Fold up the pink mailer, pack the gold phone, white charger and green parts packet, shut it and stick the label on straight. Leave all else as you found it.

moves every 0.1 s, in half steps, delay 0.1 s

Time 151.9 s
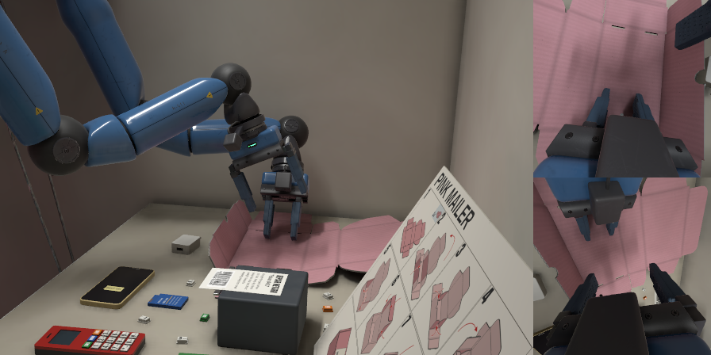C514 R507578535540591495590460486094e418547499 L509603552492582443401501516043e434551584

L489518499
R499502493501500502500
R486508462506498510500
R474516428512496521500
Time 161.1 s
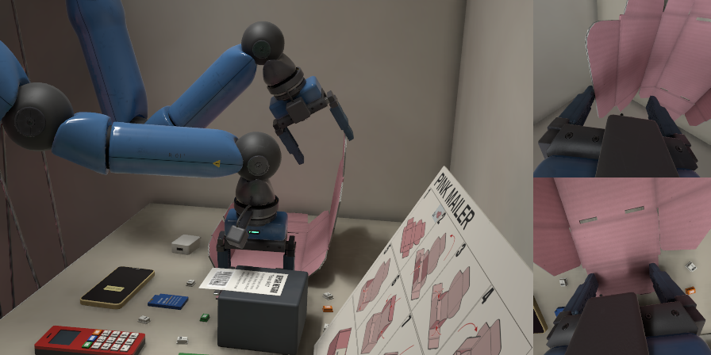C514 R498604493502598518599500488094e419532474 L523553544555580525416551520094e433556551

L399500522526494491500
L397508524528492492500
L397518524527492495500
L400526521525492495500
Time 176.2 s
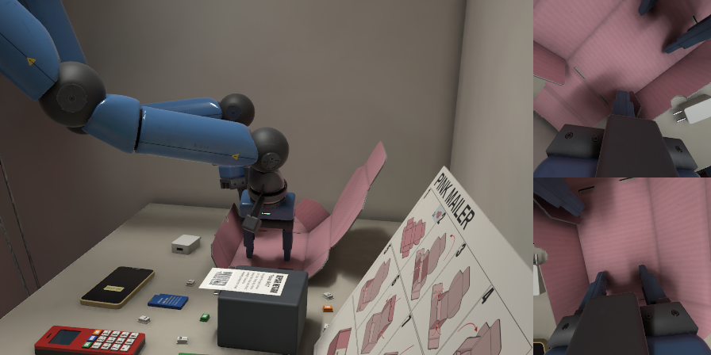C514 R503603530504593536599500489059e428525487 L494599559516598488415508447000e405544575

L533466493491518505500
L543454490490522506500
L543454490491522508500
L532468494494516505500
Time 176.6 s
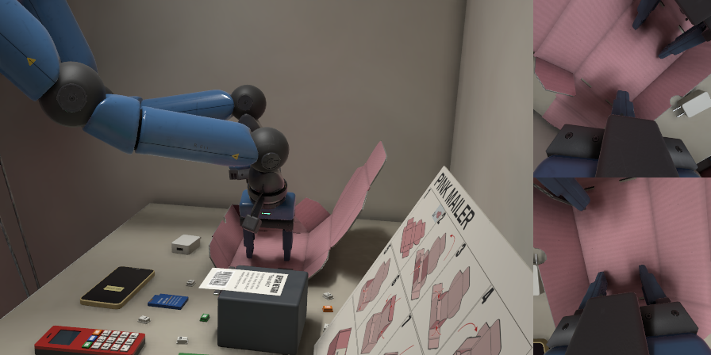C514 R503603530504593536599500489059e428525487 L501592557511597480409502459000e417540575

L514488498497508503500
L503500500
hold
hold
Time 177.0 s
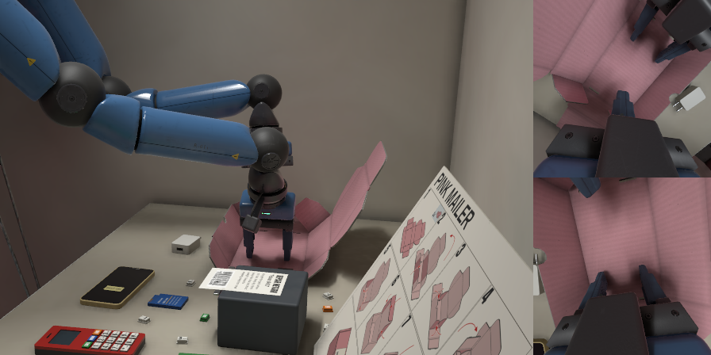C514 R503603530504593536599500489059e428525487 L503589557508597478407499464000e419538575

hold
hold
L500502500
hold
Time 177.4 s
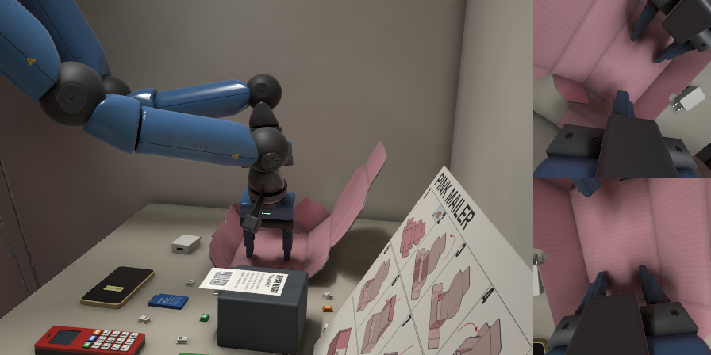C514 R503603530504593536599500489059e428525487 L503589557508597478407500464000e419538575

hold
L502502499
hold
R496508498498500501460 L504504499498504501540
R496474495496500495460 L506512498496514501540
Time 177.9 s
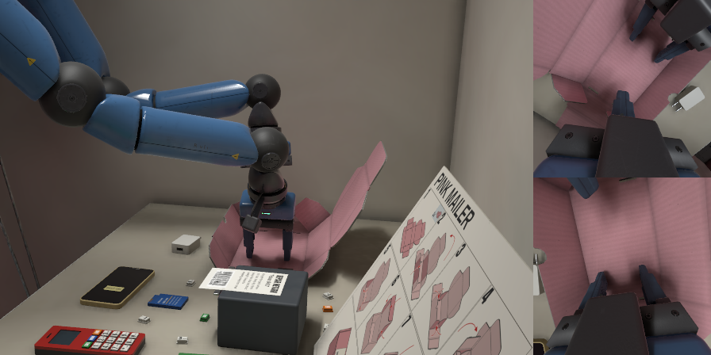C514 R503603530504593536599500489059e428525487 L503589557508597478407500464000e419538575

R497440490494502492460 L507520496493524498540
R500424487494502490500 L506522495492530496540
R504428483493504488460 L503520495490532498540
R512446477493506488470 L505520493490532498540
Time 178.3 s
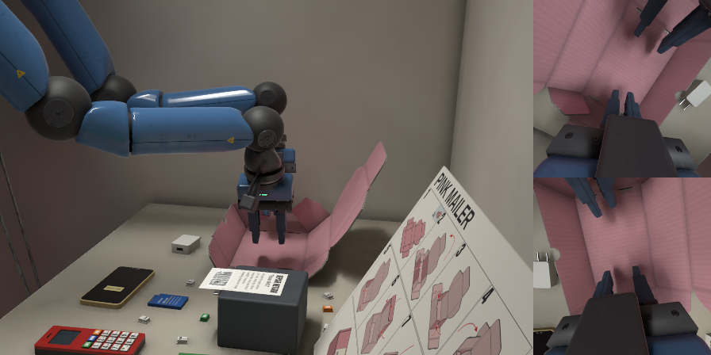C514 R503593528509594532599494488030e421531486 L504593556505596472402499479021e422537576

R523466468493508488500 L506524495493532498540
R540484448491514486500 L508530494493530498540
R554496431487520482500 L506534495493526498530
R559502424488522479500 L503538497494516500500
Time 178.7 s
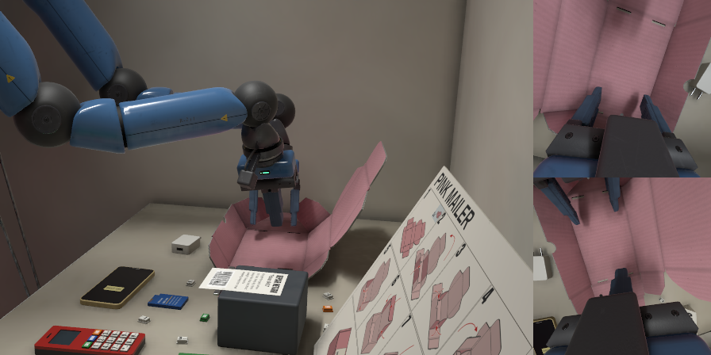C514 R508585520521594526597484481000e419533484 L506598555498594466400499503078e427533576

R558504423489522478500 L500538500
R559508424488522479500 L498524501
R560512429489520481500
R551522452491514486500 L497516500501500502500
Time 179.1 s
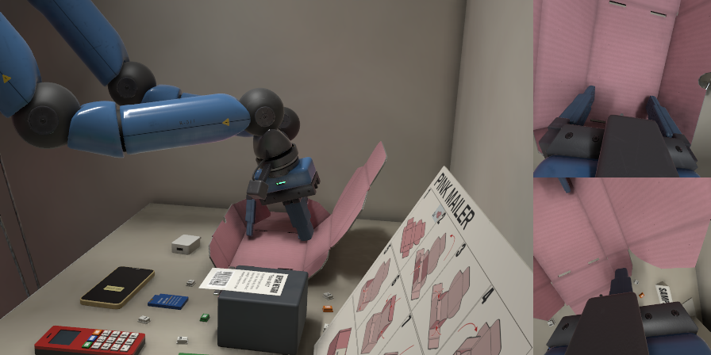C514 R522586502540591511588465467000e422532480 L506603554496593464401500511093e432530577

R539534475495508491500
R535548494
R535560502 L496516501
R509544505501504502500
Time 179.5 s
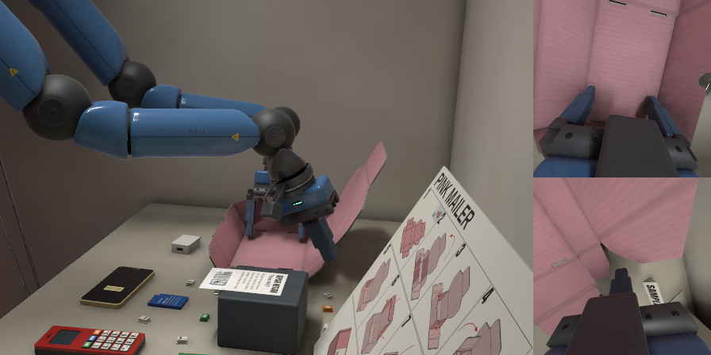C514 R531594497546589506584459463000e429526480 L506603554496593464401500511093e431530577

R467510504504510502500
R440490509505512503500
R435484516507514505500
R436496530509516508500 L497516500500500500500
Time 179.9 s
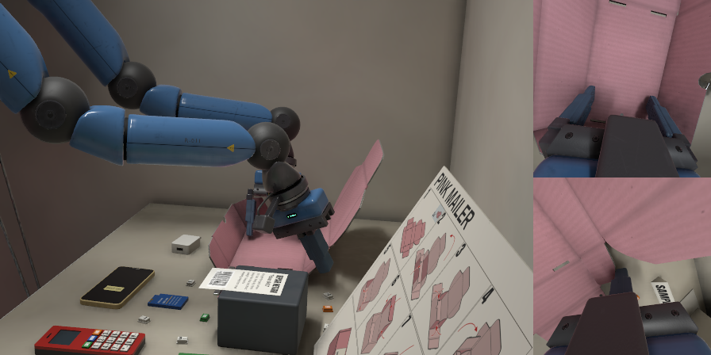C514 R524594498546589505581461456000e418534480 L506603554496593464401500511093e432530577

R442506546510516512500
R454512567510518515500
R477508575509520516500
R495510575510520518500
